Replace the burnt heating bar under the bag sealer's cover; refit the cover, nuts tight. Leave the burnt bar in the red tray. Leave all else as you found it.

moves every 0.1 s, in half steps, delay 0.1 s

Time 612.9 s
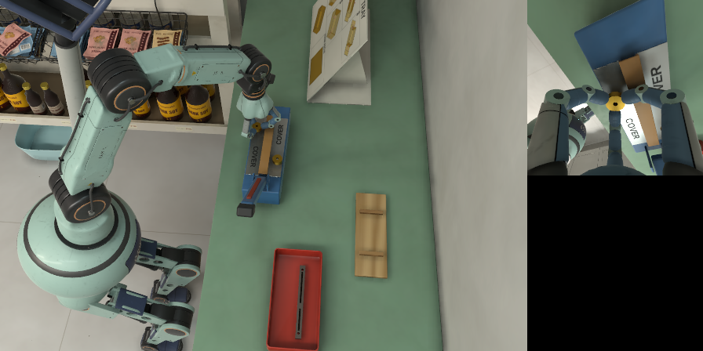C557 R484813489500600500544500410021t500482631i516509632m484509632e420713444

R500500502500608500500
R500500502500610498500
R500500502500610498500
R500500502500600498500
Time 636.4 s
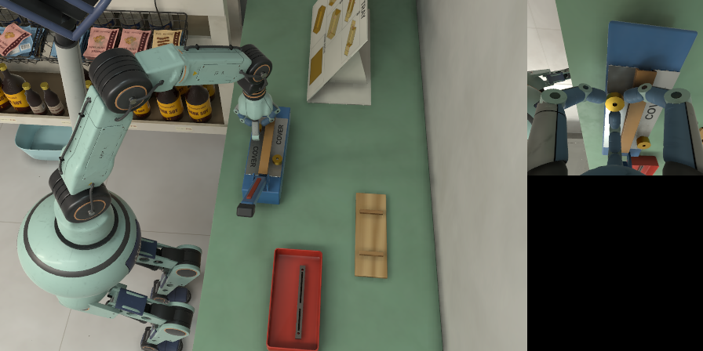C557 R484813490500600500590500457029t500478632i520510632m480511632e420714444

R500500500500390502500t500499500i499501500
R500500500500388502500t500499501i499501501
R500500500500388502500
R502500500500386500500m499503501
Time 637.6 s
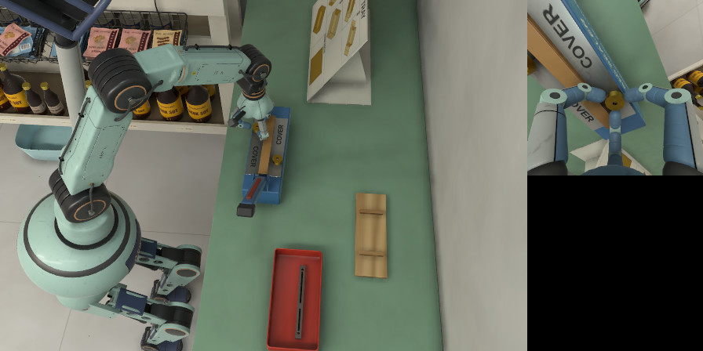C557 R484813490500600500454500589031t500477633i520511633m479512633e420713444

R500500500500388502500
R502500500500388500500
R502500500500388500500t500498501
R500500500500390502500t500498501
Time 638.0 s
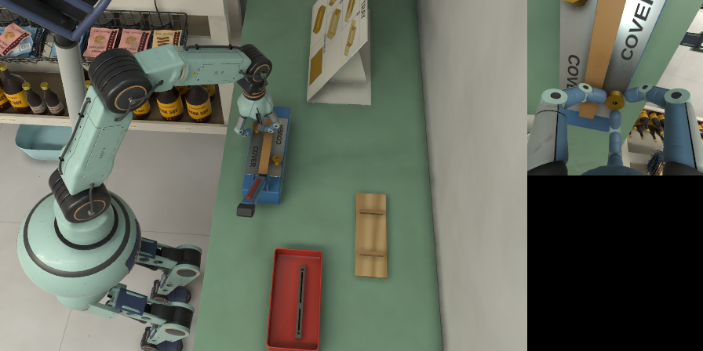C557 R484813489500600500403500524030t500478632i520511633m479512633e420713444

R500500500500396502500
R500502500500434500500
R500502500500476500500
hold
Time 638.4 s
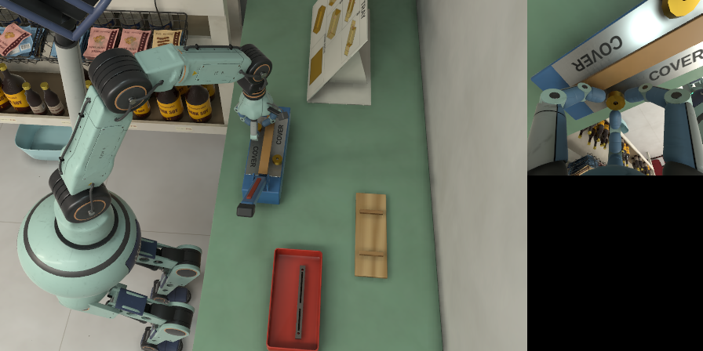C557 R484813489500600500410500457031t500476632i520511633m479512633e420713444

hold
R500500500500502500500t500504501i495498500m505497500
R500500500500504500500t500505500
R500500500500510500500i495498500
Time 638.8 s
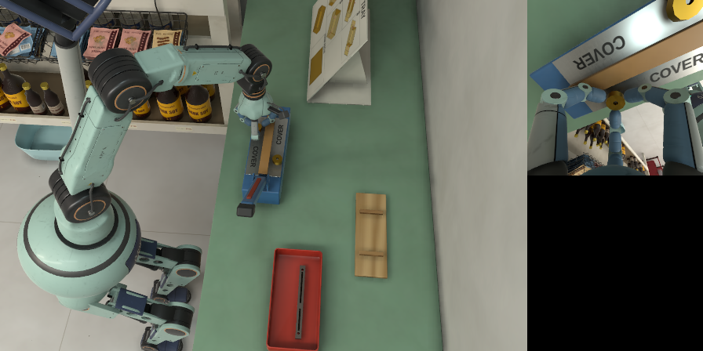C557 R484813489500600500410500456027t500478633i519511633m481511633e420713444

R500500500500524500500t500504500i500500499m505497500
R500500502500558500500t500500499i497499498m502499498
R500502502500592500500t500502498i493497496m505497496
R500502500500608498500t500504496i490495494m507495494
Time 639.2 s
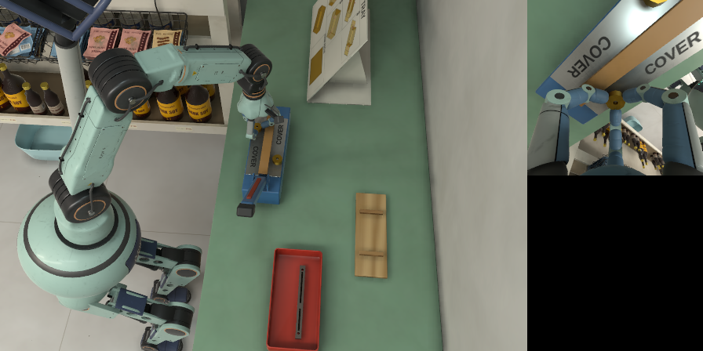C557 R484813490500600500401500486023t500481633i518510633m484510633e420713444

R500500500500612498500t500505497i489495494m508494495
R502500500500612500500t500505497
R502500500500612500500
R502500500500612498500
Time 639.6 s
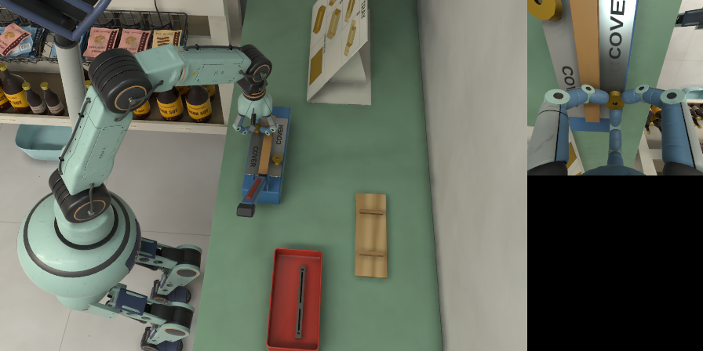C557 R484813489500600500423500563021t500481632i517509632m485509632e420713444

R500500500500612498500
R500500500500612500500
R500500500500612500500
R500500500500612500500
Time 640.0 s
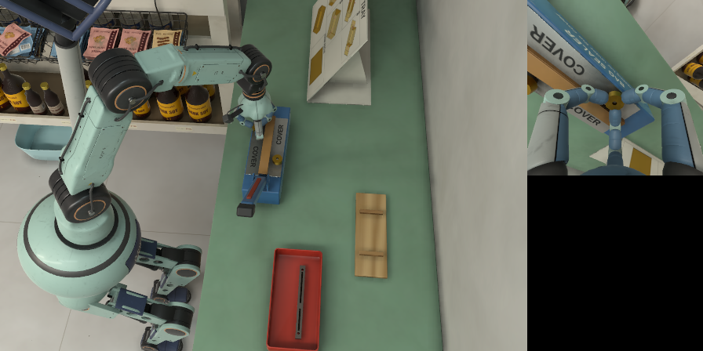C557 R484813490500600500495500600021t500481632i516509632m485509632e420713444

R500500500500612500500
R500500500500612498500
R500500500500612498500
R500500500500612500500
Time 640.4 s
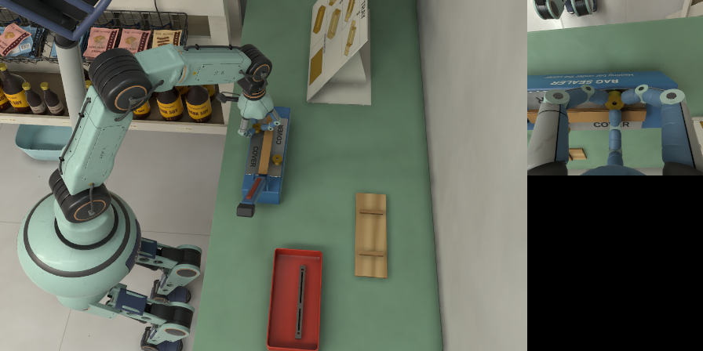C557 R484813489500600500571500570021t500481632i516509632m485509632e420713444

R500500500500614500500
R500500502500612498500
R500500502500612498500
R500500502500610498500
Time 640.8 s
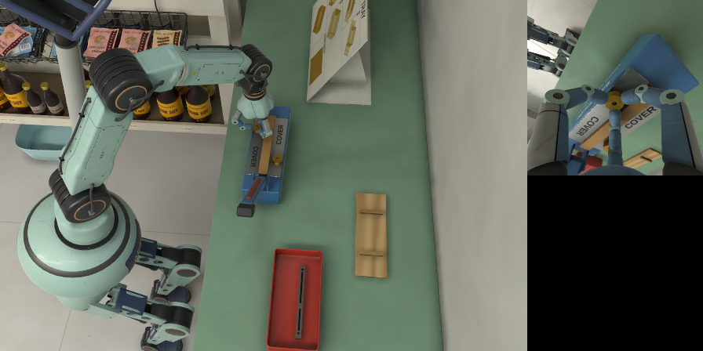C557 R484813489500600500600500493021t500481632i516509632m484509633e421714445

R500500502500610498500i492496496m508494494
R498500502502610498500
R500502502502612498500m507491493
R500502502500614500500
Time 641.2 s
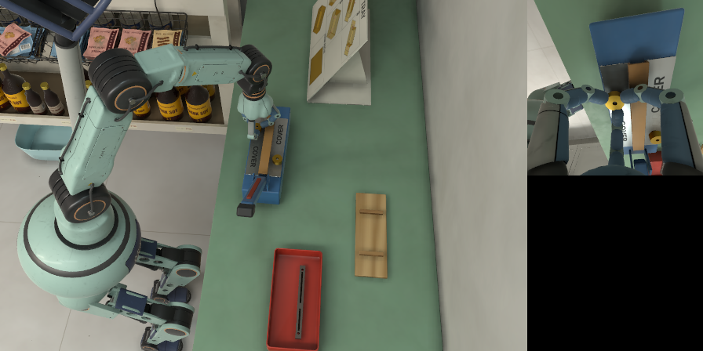C557 R484813489500600500562500422021t500481632i517507632m486513633e420713444

R500500502500612500500i491500496m505487494
R500502502500614498500
R498502502500612498500i489504496m505486494
R498502502500612500500
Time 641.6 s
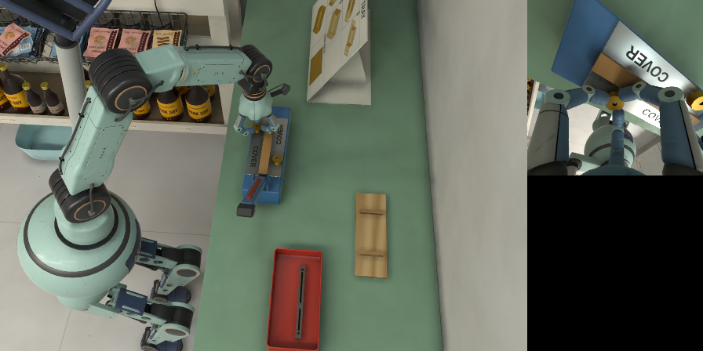C557 R484813489500600500485500401021t500482631i518503632m486514632e420713444

R500502502500606500500i487507496m504484493
R498502502500568500500
hold
R499502506500506500500i492501497
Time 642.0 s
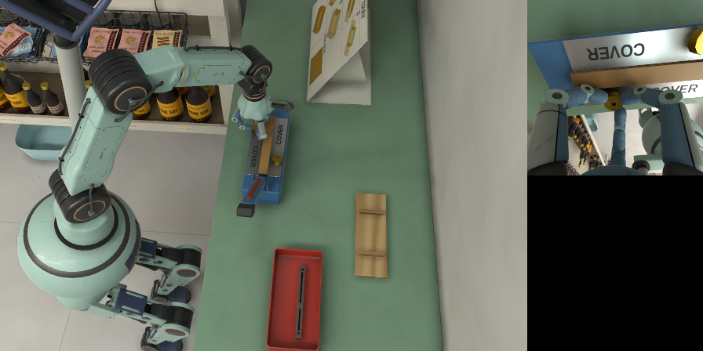C557 R484813489500600500432500427021t500480632i514508632m489516632e420713444

hold
Ri495497497
R501502506500498500500t500505498i496498498m503490495
R501502506500490500500t500502500i499499500m501496499
R501502506500476500500t500499500i501501500m499500500
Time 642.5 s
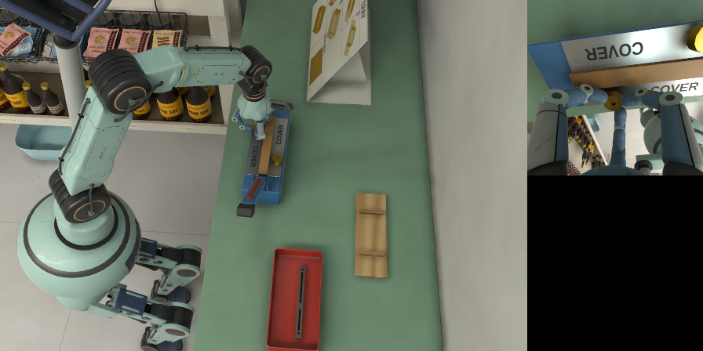C557 R484813489500600500431500428021t500480632i513511632m489515632e420713444

R501500506500442500500t500496500i503501500m497501500
R499502504500408500500t500495500i503501500m496502500
R500502502500390500500t500497500m497501500
R500500500500386502500t500500499
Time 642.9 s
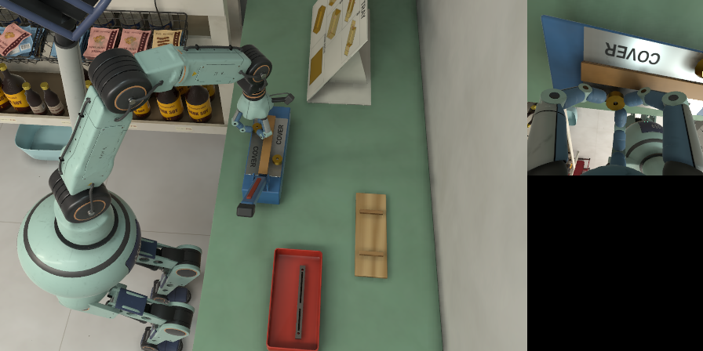C557 R484813489500600500455500410026t500478632i515514632m488517632e420713444

R500498500500386502500t500501500
R502500500500388500500i501499499
R502500500500388500500
R500500500500388500500
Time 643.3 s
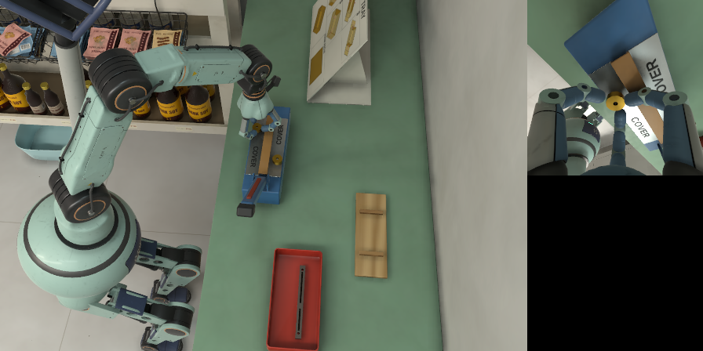C557 R484813490500600500546500411028t500476632i516514632m486517632e420713444

R500500500500390502500i502500501m497500500
R500500500500388502500i503500501m496497500
R500500500500388500500i503499501m496496500
R500500500500388500500t500500501m497496501
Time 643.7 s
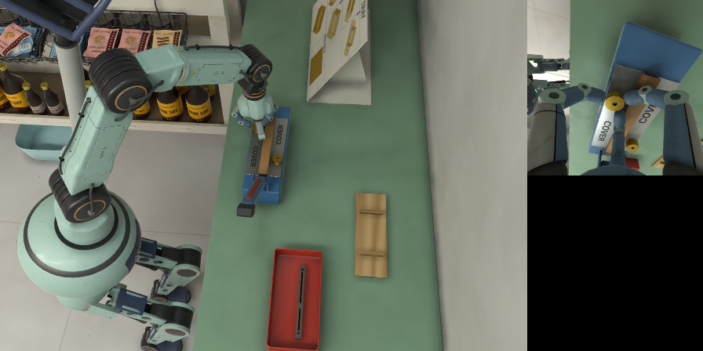C557 R484813490500600500597500475030t500477632i518513632m483517632e421714444

R500500500500388502500
R500500500500388502500m498498500
R500500500500390500500
R500502500500390500500
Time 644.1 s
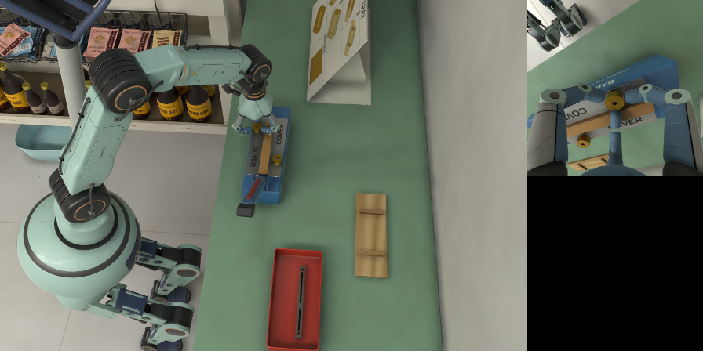C557 R484813490500600500583500556030t500476633i519512632m481512632e420713444

R500502500500388502500m499501501
R500500500498388502500
R500500500500390500500
R500500502500388500500
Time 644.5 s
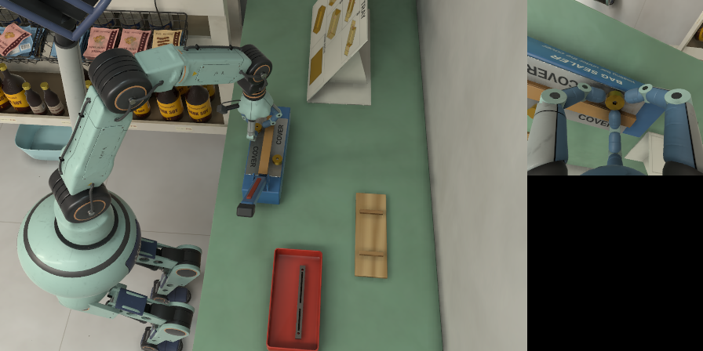C557 R484813489500600500514500599030t500476633i519512632m480511632e420713444

R500500500500388502500
R500500500500390502500
R500500500500390500500
R500500500500388500500
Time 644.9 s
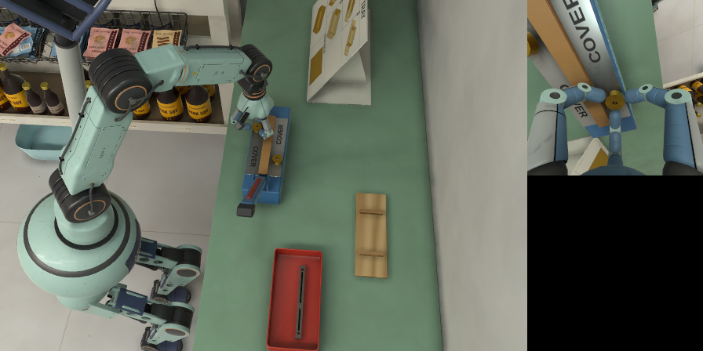C557 R484813490500600500436500577031t500477633i519512632m479512633e420714444

R502500500500388500500
R502500500500390500500
R500500500500388502500
R500500500500396502500t500499500
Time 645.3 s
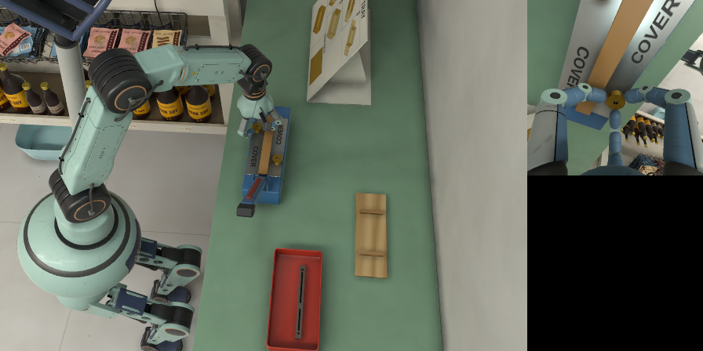C557 R484813490500600500400500505030t500477632i519512632m479512633e420713444

R500502500500434500500
R500502500500476500500
R500500500500496500500
R500500500
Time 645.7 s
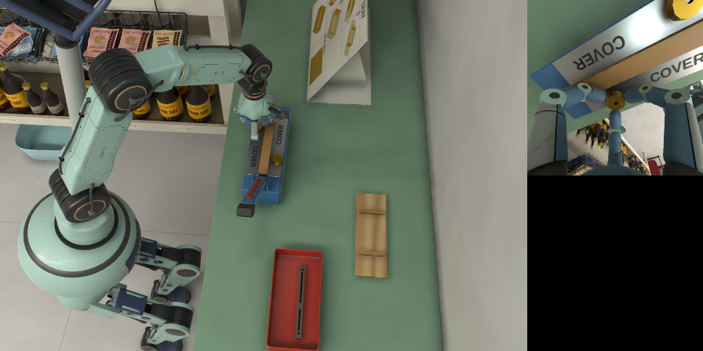C557 R484813490500600500410500456031t500477632i519512632m479512633e420714444

Rt500504501i497497501m505497500
hold
R500500500500504500500t500505500i496497500
R500500500500510500500t500504500i499500500
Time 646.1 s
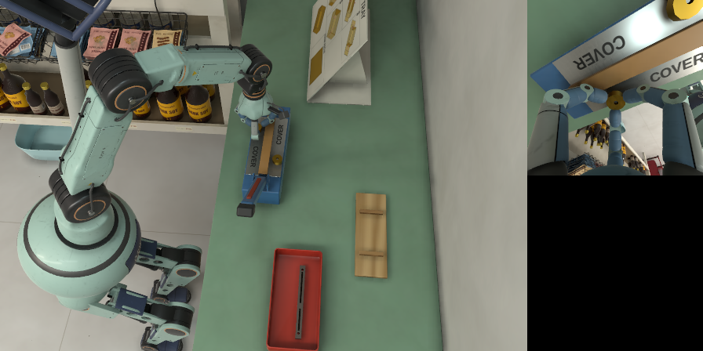C557 R484813490500600500410500456024t500480633i518510633m483510633e420713444

R500500500500522500500t500504499m500500499
R500502500500556500500t500500499i496498498m504498498
R500502500500592500500t500502497i492496495m507496495
R498500500500608500500t500505496i489494493m510494494
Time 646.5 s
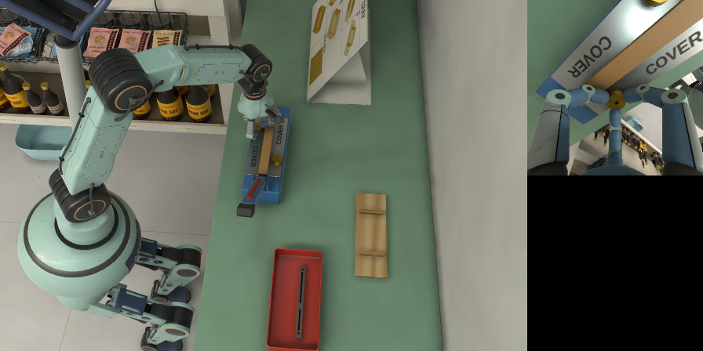C557 R484813490500600500401500485022t500482633i518509633m484510633e420713444

R498500500500612498500i488496494m508494495
R500500500498612498500i488500495
R500502500500614500500m506490494
R502502500500614500500i489501495m505489494
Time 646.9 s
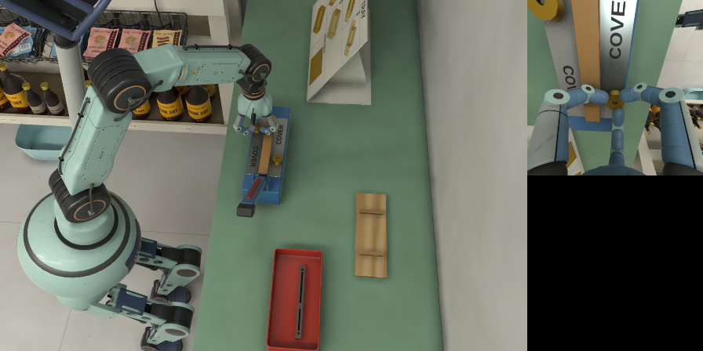C557 R484813489500600500422500563021t500481632i518505632m487513632e420713444

R502502502500614500500i488502495m505489494
R502504502500614498500i487505495m504486494
R502504502500614498500
R502502502500612500500i488507496m502482494
